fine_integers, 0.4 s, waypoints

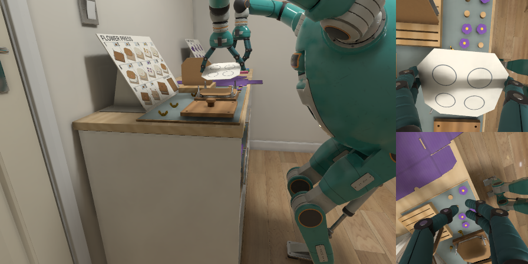R 379 -310 948, 0 -1 -100, -92 39 0, 12, tips 0 -15 146, 12 14 147, -12 14 146. L 435 -80 923, -1 -26 -97, -100 -1 2, 126, tips 0 84 141, 12 -83 141, -12 -83 142. Base. Camera 294 923 1016, 23 -91 -34, -97 -23 -4
37931,-31005,94772,17296,-26161,72,1165,0,-1486,14569,1152,1382,14679,-1151,1396,14646,43458,-8029,92350,20859,-20647,2593,12610,0,8353,14056,1151,-8262,14126,-1151,-8307,14167,0,0,0

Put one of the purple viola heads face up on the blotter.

37543,-31841,86729,22186,-22235,13,1155,0,-1495,14568,1151,1358,14680,-1152,1351,14641,44863,-5738,89014,22194,-22049,54,12610,0,8033,14217,1151,-7994,14248,-1151,-8018,14314,-19,-13,1
